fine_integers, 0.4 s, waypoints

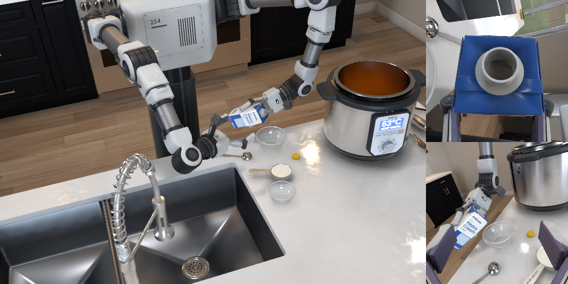R 599 75 205, -47 88 -5, 87 45 -20, 96. L 417 165 105, 10 -95 -29, -31 -31 90, 54. Camera 1699 -304 1041, -77 20 -61, 30 95 -6
59879,7510,20538,-9931,-13401,-6747,9600,41747,16504,10453,18659,-2246,3076,5443

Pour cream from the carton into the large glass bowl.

59884,7502,20540,-9930,-13403,-6749,9600,41754,16512,10511,18646,-2244,3080,5189
